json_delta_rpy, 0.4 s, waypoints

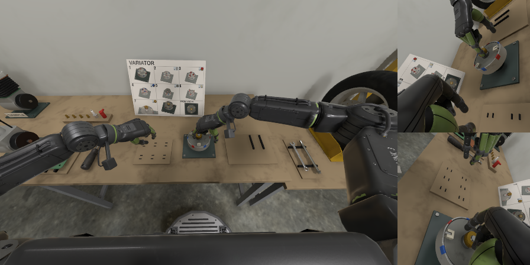R 440 -33 876, 0 0 -100, 25 97 0, 55, tips 15 -1 124, 15 95 125, 6 43 74, -10 40 66, -21 39 60. L 416 197 909, 30 -8 -95, -54 80 -24, 8, tips 15 -31 124, 15 -63 125, 6 -44 74, -10 -40 66, -21 -39 60. Base. Head -1 51. Camera 98 0 1352, 62 -1 -78, -2 -100 0

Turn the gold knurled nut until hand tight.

{"right": {"position": {"x": 12.7, "y": 12.3, "z": 0.4}, "grip": 0.35, "thumb": {"thumb_x": 1.3, "thumb_y": 16.2, "thumb_z": -16.6}, "index": {"index_x": 0.2, "index_y": -11.5, "index_z": -6.9}, "middle": {"middle_x": 0.0, "middle_y": 0.0, "middle_z": 0.1}, "ring": {"ring_x": 0.0, "ring_y": 0.0, "ring_z": 0.1}, "little": {"little_x": 0.2, "little_y": 0.0, "little_z": 0.0}}, "left": {"position": {"x": 0.3, "y": 0.4, "z": -0.1}, "thumb": {"thumb_x": 0.1, "thumb_y": -0.1, "thumb_z": 0.1}, "index": {"index_x": 0.2, "index_y": -1.3, "index_z": 0.8}, "middle": {"middle_x": -0.1, "middle_y": 0.1, "middle_z": -0.1}, "ring": {"ring_x": -0.1, "ring_y": -0.2, "ring_z": -0.4}, "little": {"little_x": 0.3, "little_y": 0.0, "little_z": 0.1}}, "base": {"forward": 0.2, "left": 0.1, "turn_left": 0.0}}
